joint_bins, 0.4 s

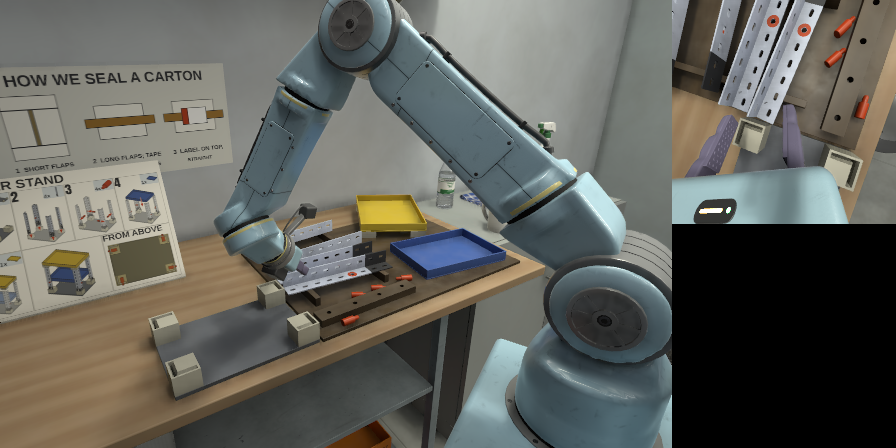R joints 4 45 16 110 -91 72 -49, 548 -73 94, 4 -70 -71, -100 -6 0, 56. Torso joints 579. Base. Camera 90 480 480, 52 -77 -38, -83 -56 -1

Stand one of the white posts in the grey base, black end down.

145 135 118 104 156 145 116 197 128 128 128 128
